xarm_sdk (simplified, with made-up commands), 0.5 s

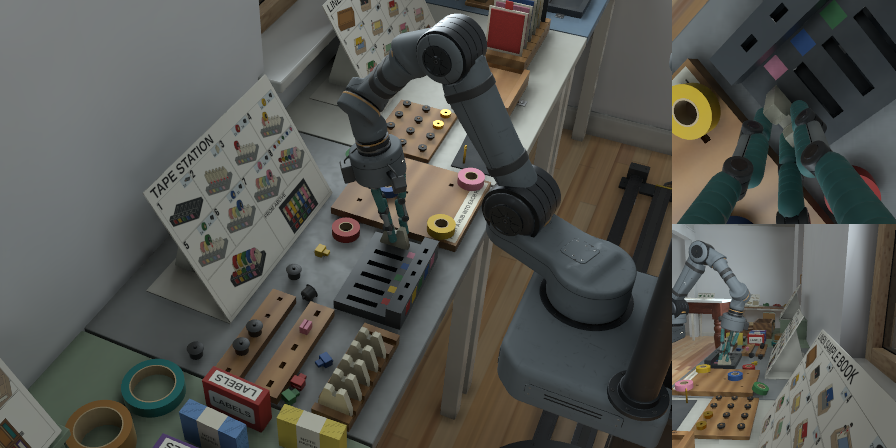R 454 -120 56, -25 -1 -97, -4 100 0, 20. Base. Camera -16 1084 1232, 33 -67 -67, -90 -44 -1
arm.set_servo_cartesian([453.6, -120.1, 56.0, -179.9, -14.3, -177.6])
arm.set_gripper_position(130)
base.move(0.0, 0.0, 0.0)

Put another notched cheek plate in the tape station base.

arm.set_servo_cartesian([453.7, -120.0, 65.9, -179.9, -14.3, -177.6])
arm.set_gripper_position(230)
base.move(0.0, -0.1, 0.0)
